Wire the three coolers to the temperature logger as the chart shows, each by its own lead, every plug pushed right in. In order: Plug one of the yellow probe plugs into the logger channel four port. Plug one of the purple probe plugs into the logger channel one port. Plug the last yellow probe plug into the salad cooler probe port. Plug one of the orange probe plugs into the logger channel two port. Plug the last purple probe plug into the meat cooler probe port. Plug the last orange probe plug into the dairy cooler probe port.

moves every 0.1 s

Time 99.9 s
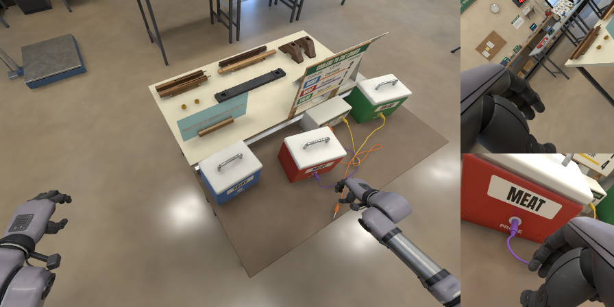C560 R608698316489599498501502600025t515527625i522566625m505567625r489540566l473537559e627623216 L382646290483592535506536407040t515481624i523425626m505426625r487425622l466425610e393629171 E485560

R505504498500482500500
R504504498499482499500
R504505498499481499500
R504504498500481500500
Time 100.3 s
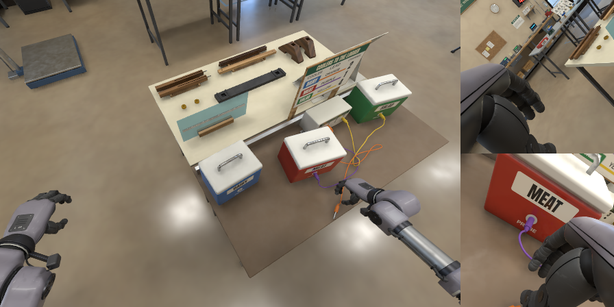C560 R610700315491600495473502596025t515527625i522566625m505567625r489540566l473537559e630619220 L382646290483592535506536407040t515481624i523425626m505426625r487425622l466425610e393629171 E485560

R505505498500481500500
R504505498499482500500
R503505498499482500500
R503505498500481499500
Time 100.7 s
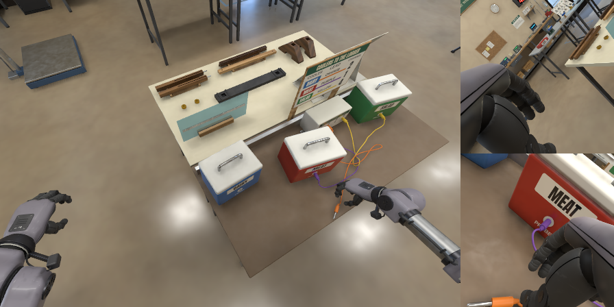C560 R612702314493599493448503585025t515527625i522566625m505567625r489540566l473537559e631617225 L382646290483592535506536407040t515481624i523425626m505426625r487425622l466425610e393629172 E485560

R503505498500481500500
R503505499500481500500
R503505499500481499500
R503505499500483499500
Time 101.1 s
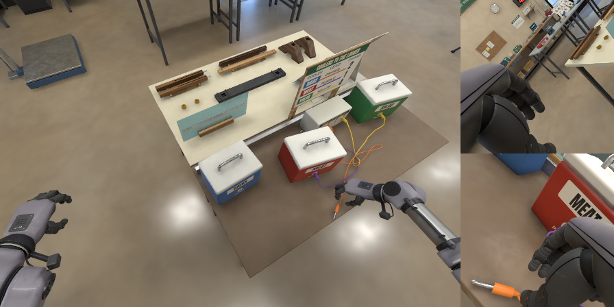C560 R614705313496600492426503567025t515527625i522566625m505567625r489540566l473537559e628620231 L382646290483592535506536407040t515481624i523425626m505426625r487425622l466425610e393629171 E485560

R502505498500485500500
R501504499499488500500
hold
R500501500500498500500
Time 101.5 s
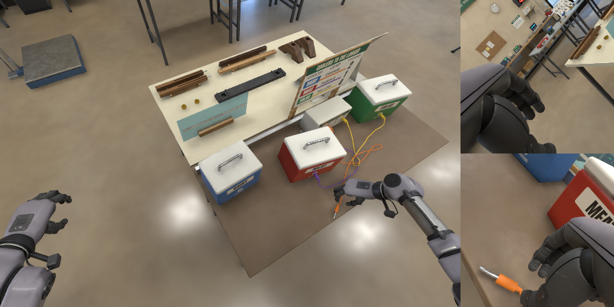C560 R614706313498600491415503553025t515527625i522566625m505567625r489540566l473537559e625623235 L382646290483592535506536407040t515481624i523425626m505426625r487425622l466425610e393629171 E485560

hold
hold
R498508496501499499500
R496516492502498498500
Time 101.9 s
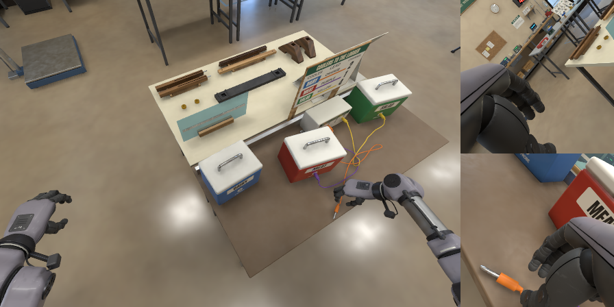C560 R614708312498600492415503552025t515527625i522566625m505567625r489540566l473537559e624624235 L382646290483592535506536407040t515481624i523425626m505426625r487425622l466425610e393629171 E485560

R496519491502498499500
R497516494501499499500
R499512498501499499500
R499510499t500502500i500499500m500499500
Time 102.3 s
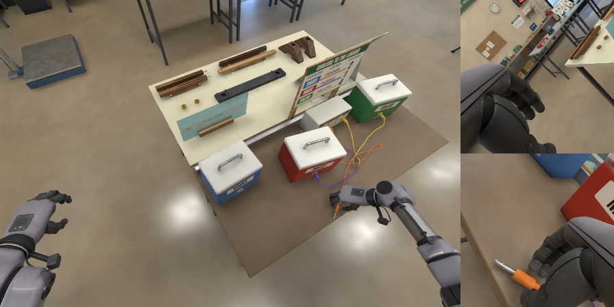C560 R613715309500600494414503550025t515527625i522566625m505567625r489540566l473537559e621628233 L382646290483592535506536407040t515481624i523425626m505426625r487425622l466425610e393629171 E485560

R500506499t500506500i500495500m500495500
R500503500
Rt499505500i500495500m500496501
Rt499505500i500495500m500496501
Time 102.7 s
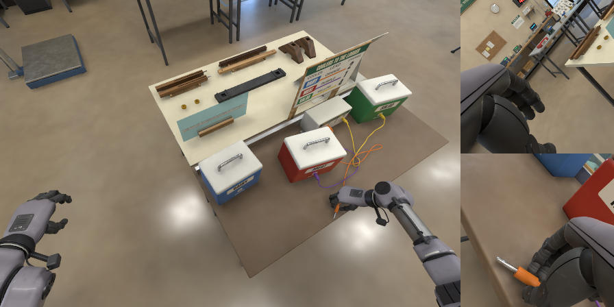C560 R613716310500600494413503550014t515532625i522562625m505561625r489540566l473537559e620629234 L382646290483592535506536407040t515481624i523425626m505426625r487425622l466425610e393629171 E485560

Rt500505500i500495500m500496501
Rt500501500i500499500m500496501
R501503498m500495500
Rt501506498i500496499m500499499
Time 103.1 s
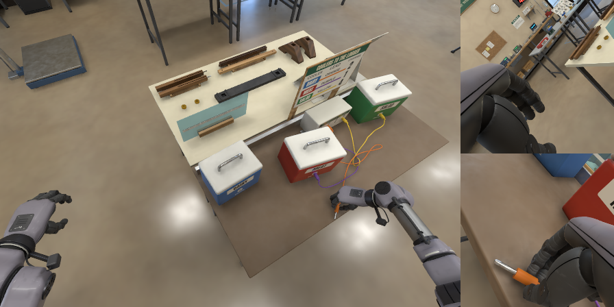C560 R613716310500600494413503550010t515533625i522560626m505557625r489540566l473537559e620628234 L382646290483592535506536407040t515481624i523425626m505426625r487425622l466425610e393629171 E485560

Rt501513496i499494498m500499498r500500498l500500498
Rt502518495i499492498m500496498r500500497
Rt502516495i499491497m500494498r500500497l500500497
Rm500493497r500500497
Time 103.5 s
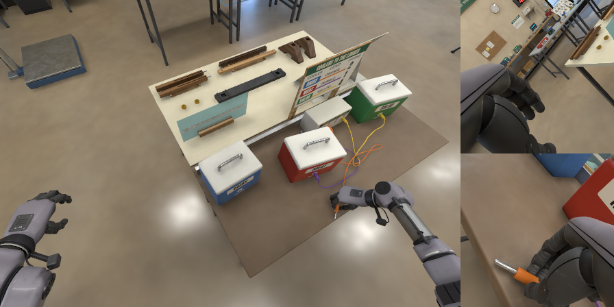C560 R613716310500600494413503550007t514536625i522559626m505558625r489540563l473537557e620628234 L382646290483592535506536407040t515481624i523425626m505426625r487425622l466425610e393629171 E485560

R500501498r500500497l500500498
R500497498499501500500t502515495r500500497l500500498
R499492499500505500500r500500497l500500498
R498487502500508500500
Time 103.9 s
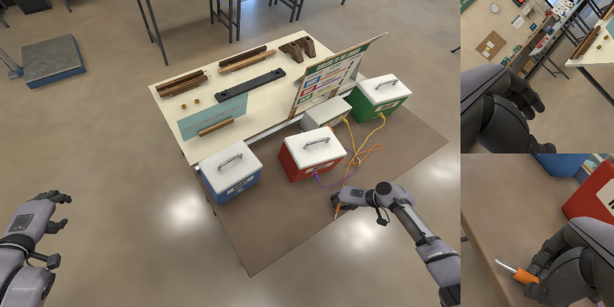C560 R612715309500600494415503553007t514536625i522559626m505557625r489540559l473537554e622627232 L382646290483592535506536407040t515481624i523425626m505426625r487425622l466425610e393629171 E485560

R496483502500512500500r500501498l500501498
R494480503500515500500
R492479503500517500500
R490479504500517500500r500501498l500501499
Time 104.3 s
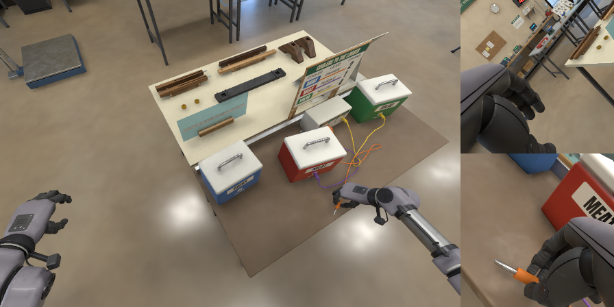C560 R610706311499600494428504570007t514536625i522559626m505557625r488541558l473538553e628620227 L382646290483592535506536407040t515481624i523425626m505426625r487425622l466425610e393629171 E485560

R488480504500516500500
R488482503500515500500
R490485503500513501500r500501500l500501499
R493489502500510501500
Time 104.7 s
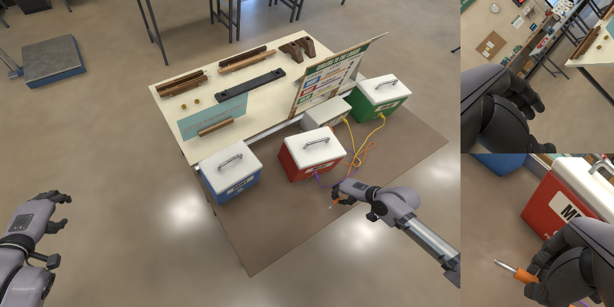C560 R605698312498600494445504584007t514536625i522559626m505557625r488542556l472539552e632616223 L382646290483592535506536407040t515481624i523425626m505426625r487425622l466425610e393629171 E485560

R496494501
hold
hold
hold
B499507500
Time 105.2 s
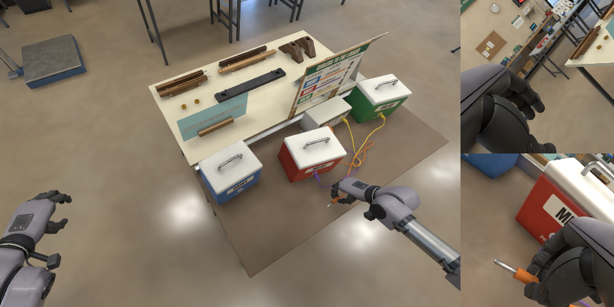C560 R604697313497600494449504586007t514536625i522559626m505557625r488543556l472540551e632615222 L382646290483592535506536407040t515481624i523425626m505426625r487425622l466425610e393629171 E485560

B498519500
R497501499500501500500 B497532500
B497544501
B496553501
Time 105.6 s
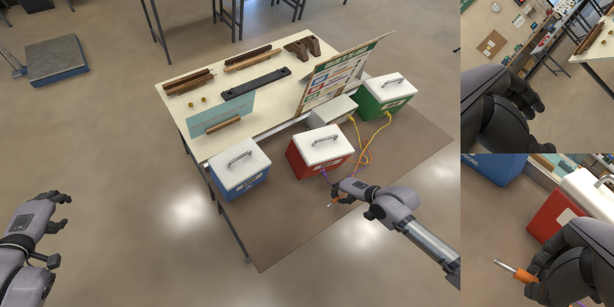C560 R604697313497600494450504586007t514536625i522559626m505557625r488543556l472540551e632615222 L382646290483592535506536407040t515481624i523425626m505426625r487425622l466425610e393629172 E485560

B495559500
B495561500
B495561501
B495554501
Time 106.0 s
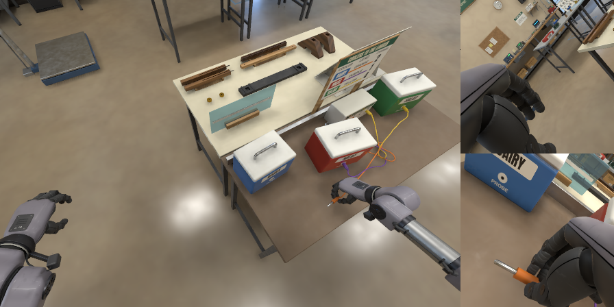C560 R604697312497600494450504586007t514536625i522559626m505557625r488543556l472540551e629615221 L382646290483592535506536407040t515481624i523425626m505426625r487425622l466425610e390629170 E485560

B495548500
B497538500
B498525500
B499512500
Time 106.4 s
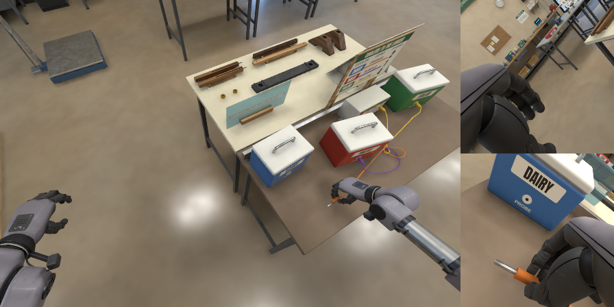C560 R604697312497600494450504586007t514536625i521559626m505557625r488543556l472540551e633615222 L382646290483592535506536407040t515481624i523425626m505426625r487425622l466425610e393629172 E485560

hold
hold
hold
hold
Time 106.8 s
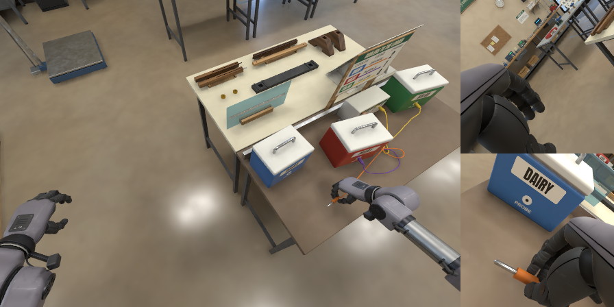C560 R604697313497600494450504586007t514536625i522559626m505557625r488543556l472540551e632615222 L382646290483592535506536407040t515481624i523425626m505426625r487425622l466425610e393629171 E485560

hold
hold
R497499501500505500500
R493499502500511500500
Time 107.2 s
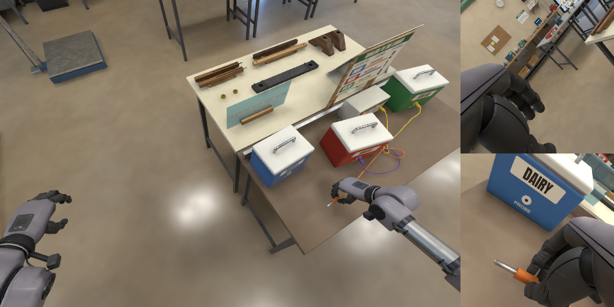C560 R604697313497600494453504588007t514536625i521559626m505557625r488543556l472540551e632616221 L382646290483592535506536407040t515481624i523425626m505426625r487425622l466425610e393629171 E485560

R490500502500515500500
R489500502501517500500
R488499503501518500500
R487500502501519500500
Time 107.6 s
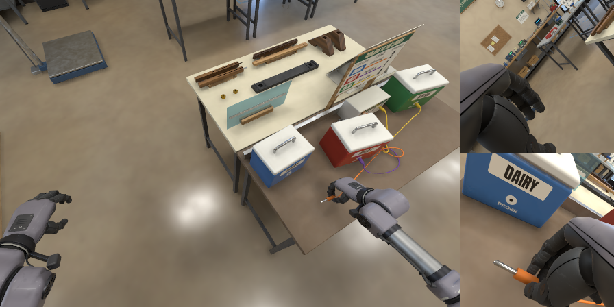C560 R599696314495600496476503597007t514536625i521559626m505557625r488543556l472540551e626624216 L382646290483592535506536407040t515481624i523425626m505426625r487425622l466425610e393629172 E485560

R487501502501519500500
R487501502500518500500
R488502503500519500500
R487503503501519500500
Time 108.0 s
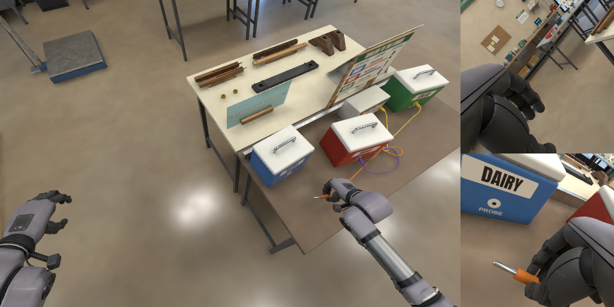C560 R594697315494600498504503600007t514536624i521559626m505558625r488543556l472540551e614636213 L382646290483592535506536407040t515481624i523425626m505426625r487425622l466425610e393629171 E485560

R487504502501519500500
R488504502500519499500
R488504503500519499500
R487505503500519500500
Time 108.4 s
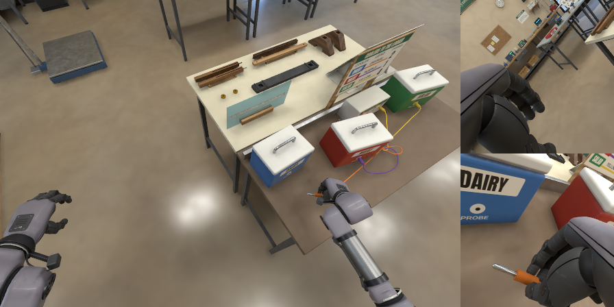C560 R590698317494600500529502596007t513536624i521559626m505558625r488543556l472540551e598646212 L382646290483592535506536407040t515481624i523425626m505426625r487425622l466425610e393629171 E485560

R487505503500519500500
R488506503500518499500
R488506504500519500500
R488507504500519500500
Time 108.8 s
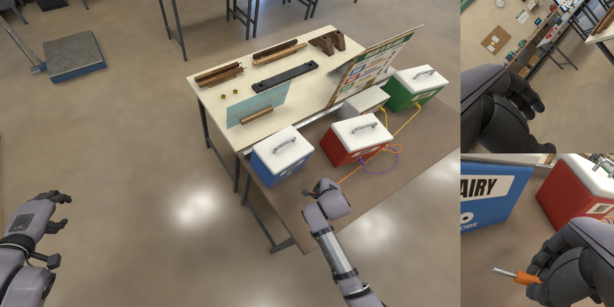C560 R584700319495600503558501581007t512537624i521558625m505560626r488543556l472540551e583652216 L382646290483592535506536407040t515481624i523425626m505426625r487425622l466425610e393629171 E485560

R489507504500519499500
R488508504500519500500
R488508504500519500500
R488508503499518500500
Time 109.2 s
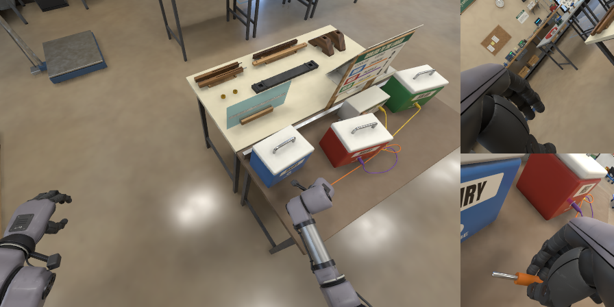C560 R581703321496600505579500562007t511538624i521559626m505562626r488543556l472540551e570654222 L383646290483592535506536407040t515481624i523425626m505426625r487425622l466425610e393629171 E485560

R489507503499515500500
R491506502500513500500
R495504501
R500501500499502500500
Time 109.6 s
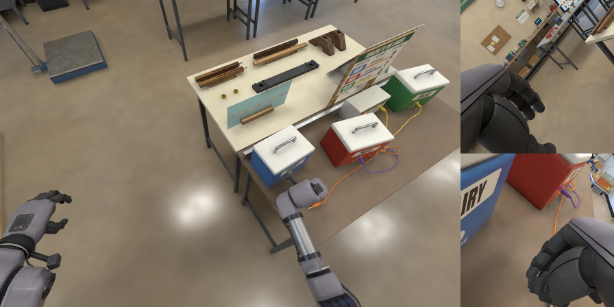C560 R578705323497600506588500547000t514545622i521554624m505553623r488543556l472540551e564655226 L382646290483592535506536407040t515481624i523425626m505426625r487425622l466425610e393629172 E485560

R501500500t500495502i500501501m500501502r500497510l501498509
R499500500500500500500t500497502i500499501m500499502
Rt501499502i500498501m500498502
Ri500496500m500497500
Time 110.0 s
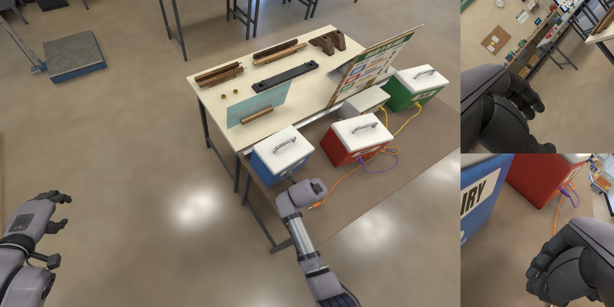C560 R577705323497600505589500547000t514542624i521554625m505553625r489540566l473538560e563655226 L382646290483592535506536407040t515481624i523425626m505426625r487425622l466425610e393629172 E485560

Rt501504499i500497499m500498499l500500499
Rt501507497i500496498m500497498r500501499
Rt501502498i500501499m500501499
Rt500492500i501508500m500509500r500501500
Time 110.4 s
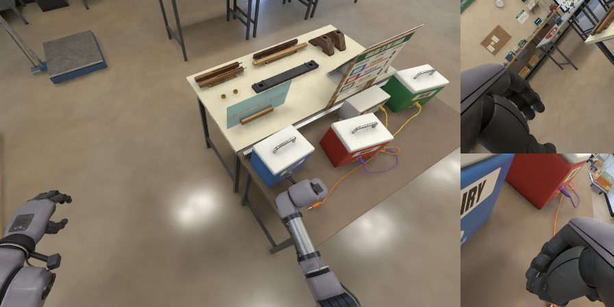C560 R577705323497600505588500547000t515543623i521554625m505552624r489541565l473538559e563655226 L382646290483592535506536407040t515481624i523425626m505426625r487425622l466425610e393629171 E485560

Rt500485501i501513501m500514501r500500501l500500501
Rt500486501i501511501m500512501
hold
hold
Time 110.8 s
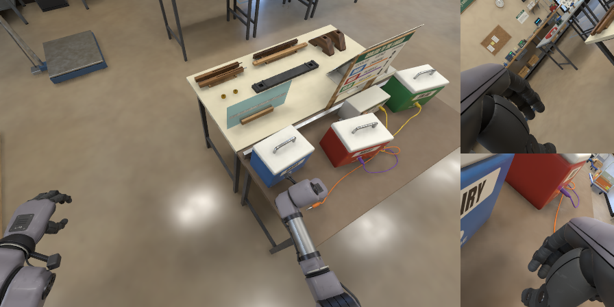C560 R578705323497600505588500547023t515528624i522566626m505566625r489540566l473538560e563655226 L382646290483592535506536407040t515481624i523425626m505426625r487425622l466425610e393629171 E485560

hold
hold
hold
R502499499500495500500
R504497499500490500500
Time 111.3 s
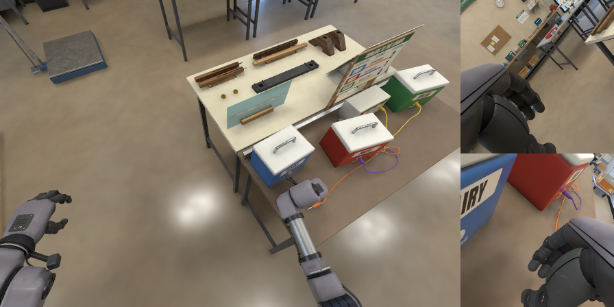C560 R578705322497600505586500551023t515528624i522566626m505566625r489540566l473538560e564655226 L382646290483592535506536407040t515481624i523425626m505426625r487425622l466425610e393629171 E485560

R506496498500486500500
R507495497500483501500
R508495496500482501500
R509496497500482501500
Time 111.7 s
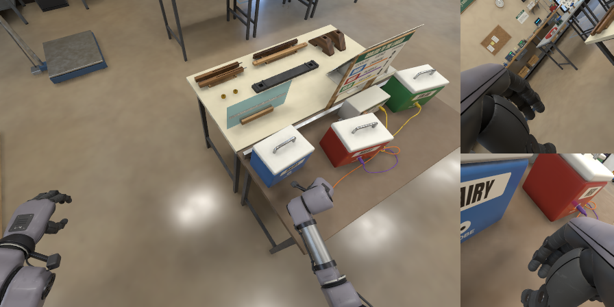C560 R581703321495600504571501571023t515528624i522566626m505566625r489540566l473538560e572654220 L382646290483592535506536407040t515481624i523425626m505426625r487425622l466425610e393629171 E485560

R508496497500482501500
R508496497500482501500
R508497496500482501500
R508498497500482501500
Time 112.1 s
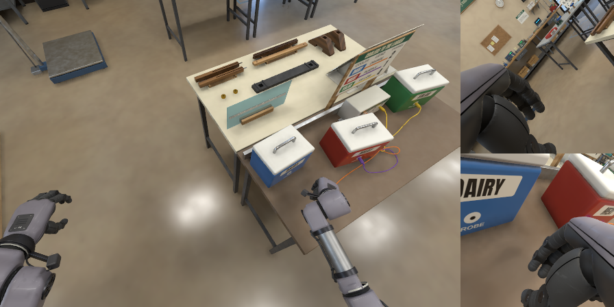C560 R584702319493600502548501587023t515528624i522566626m505566625r489540566l473538560e584652216 L382646290483592535506536407040t515481624i523425626m505426625r487425622l466425610e393629171 E485560

R508498497500482500500
R509498497500482500500
R509499496500482501500
R509501496500483501500
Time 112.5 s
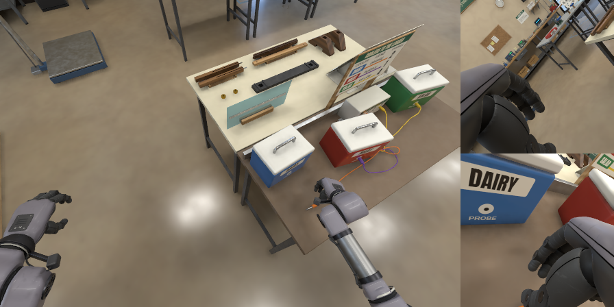C560 R588701318493600500523502597023t515528624i522566626m505566625r489540566l473538560e597646213 L382646290483592535506536407040t515481624i523425626m505426625r487425622l466425610e393629171 E485560

R508502496500482501500
R508502497499482501500
R508502497499483501500
R508503498500483501500
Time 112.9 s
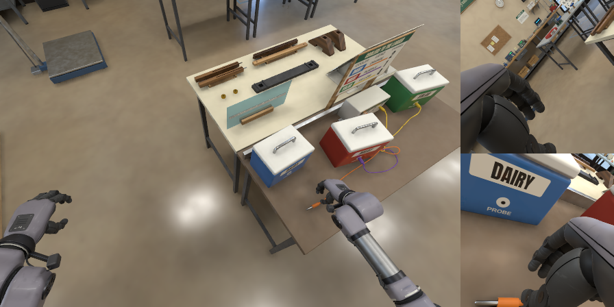C560 R591702316492600497496502600023t515528624i522566626m505566625r489540566l473538560e609640214 L382646290483592535506536407040t515481624i523425626m505426625r487425622l466425610e393629171 E485560

R507505497500482501500
R507506497499482500500
R506506498499482500500
R505506499499482501500
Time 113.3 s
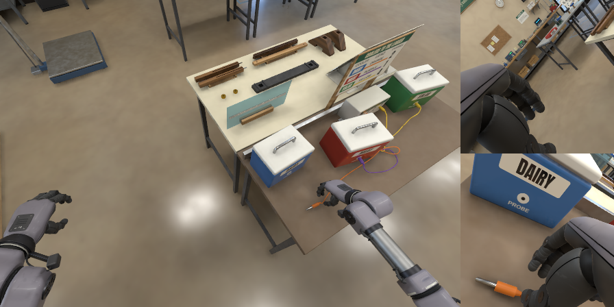C560 R594704315493600495472503596023t515528624i522566626m505566625r489540566l473538560e616634217 L382646290483592535506536407040t515481624i523425626m505426625r487425622l466425610e393629171 E485560

R504505499500485501500
R503504499500489500500
R501503499500494500500
hold
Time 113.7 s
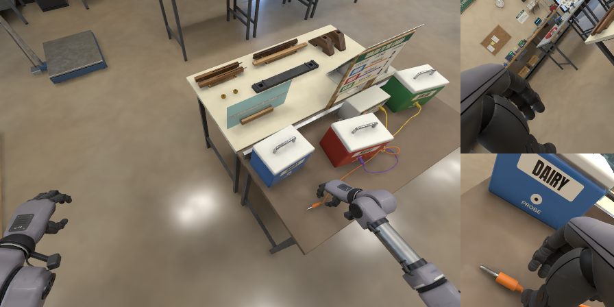C560 R595706315494600493456503590023t515528624i522566626m505566625r489540566l473538560e618632220 L382646290483592535506536407040t515481624i523425626m505426625r487425622l466425610e393629171 E485560

hold
hold
R495507497500501498500
R491515494501502496500
R490518494502502497500
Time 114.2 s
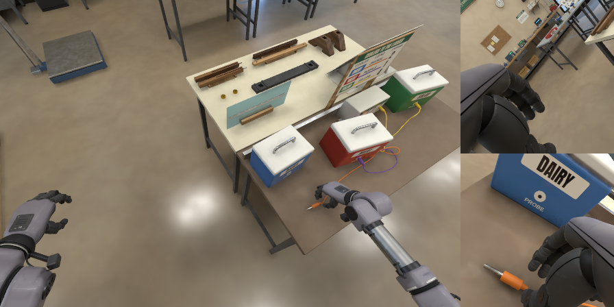C560 R594708314496600494457504590023t515528624i522566626m505566625r489540566l473538560e614635218 L382646290483592535506536407040t515481624i523425626m505426625r487425622l466425610e393629171 E485560

R494515496502501498500
R498511499501501498500
R499510499
R499506499
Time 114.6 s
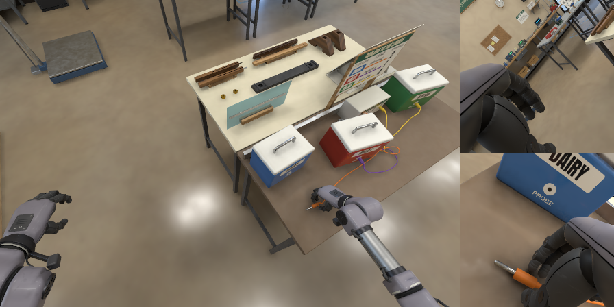C560 R592715313499600496459503591023t515528624i522566626m505566625r489540566l473538560e609640217 L382646290483592535506536407040t515481624i523425626m505426625r487425622l466425610e393629171 E485560

hold
hold
R500500500t500504500i500495499m500496500
R500501500t500505500i499493499m500495500
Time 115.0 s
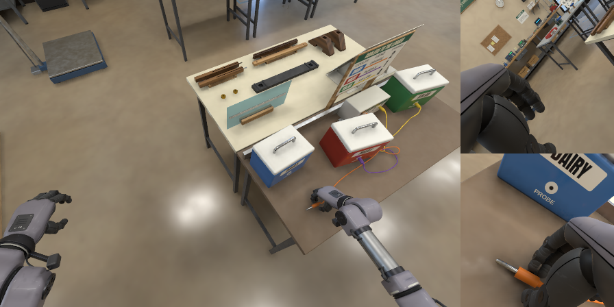C560 R592716312499600496459503591022t515528624i522565626m505565625r489540566l473538560e609640217 L382646290483592535506536407040t515481624i523425626m505426625r487425622l466425610e393629171 E485560

Rt500505500m500495500
Rt500504500i500496500m500495500
Rt500504500i500496500m500495500
Rt500499500m500495500
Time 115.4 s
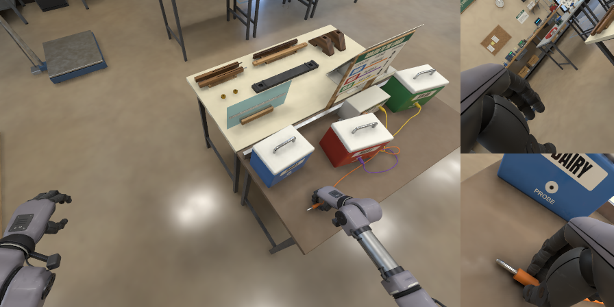C560 R592716312499600496459503591010t515533624i521559625m505558626r489540566l473538560e609640217 L382646290483592535506536407040t515481624i523425626m505426625r487425622l466425610e393629171 E485560

Ri500501500m500494500
Rt500505499i500499500m500499499
Rt501512497i500496499m500498498r500500498l500500498
Rt501514496i500495498m500498497r500500497
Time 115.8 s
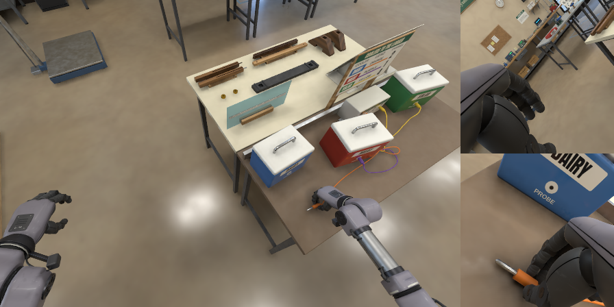C560 R592716312499600496459503591008t515534624i521558625m505557625r489541566l473538559e609640217 L382646290483592535506536407040t515481624i523425626m505426625r487425622l466425610e393629171 E485560

Rt501509497m500497498r500500497l500500497
R500501500t501509497i500494498m500496498r500500497
Rr500500497l500500498
Rr500500497l500500498
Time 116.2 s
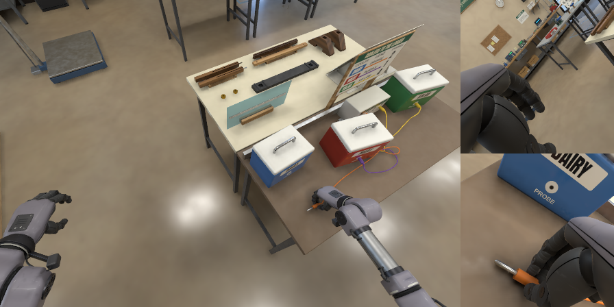C560 R592716312499600496459503591007t515535624i521558625m505556625r489541561l473538556e608640217 L382646290483592535506536407040t515481624i523425626m505426625r487425622l466425610e393629171 E485560

R500501500t501510497r500500497l500500498
Rr500501497l500500498
Rt501511497m500495498r500501497l500501498
R500502500t501512496i499493497l500501498
